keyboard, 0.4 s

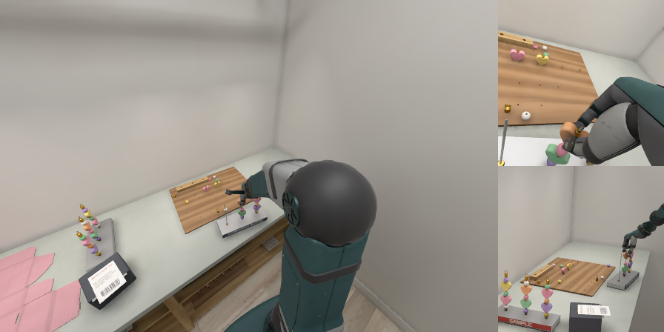R -33 567 530, -24 97 1, 7 0 100, 1, tips 15 35 124, 16 59 125, 7 44 67. Base. Camera 717, 0 57 82, 100 0 0

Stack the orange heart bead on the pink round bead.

> f14 e1 x1
